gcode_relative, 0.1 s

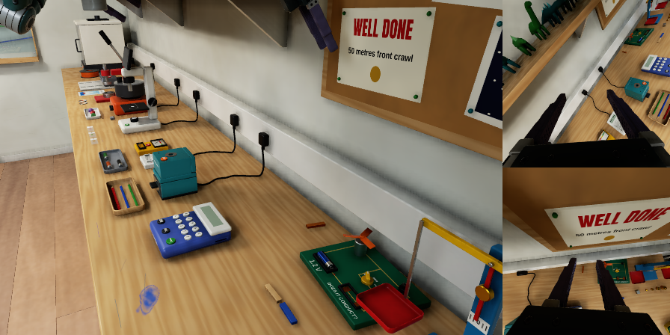R 514 -275 451, 52 -11 -85, -21 -98 0, 38. L 224 323 506, 73 -41 -55, -66 -63 -40, 80. Camera 18 -933 537, 40 82 -41, 90 -44 0

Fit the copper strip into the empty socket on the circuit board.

T1 G91 G1 X0.1 Y-0.2 Z-4.6
T2 G91 G1 X0.1 Y-0.1 Z-4.6
